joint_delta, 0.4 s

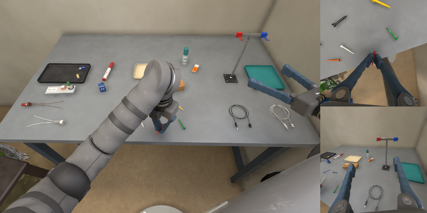R joints 129 42 121 137 60 139 122, 333 -525 219, 98 -3 -21, -2 -100 6, 124. L joints 42 -15 -60 86 141 161 -56, 392 -168 47, 0 0 -100, -84 -55 0, 3. Camera 107 -38 588, 55 -25 -80, -41 -91 0

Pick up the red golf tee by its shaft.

L461511494532459515779497
